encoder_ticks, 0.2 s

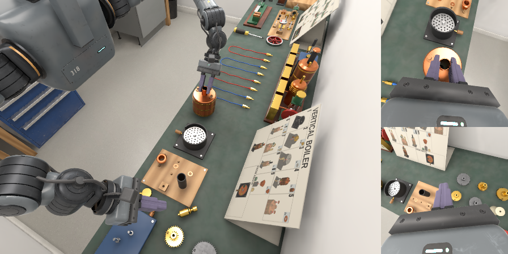R joints 111 75 -107 114 -46 -2 -80, 567 -312 258, 61 35 -71, 50 -87 1, 0. L joints 108 65 -123 113 -39 24 -121, 457 209 145, 6 -63 -77, -99 -10 0, 25. Torso joints 521. Base. Camera 701 -378 779, -27 50 -82, 89 45 -2
3310,2901,827,3348,1522,2026,1136,0,3277,2788,653,3334,1603,2318,674,25,521,0,0,2048

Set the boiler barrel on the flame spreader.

3309,2900,826,3347,1524,2025,1135,0,3305,2822,691,3396,1590,2252,800,0,521,0,0,2048
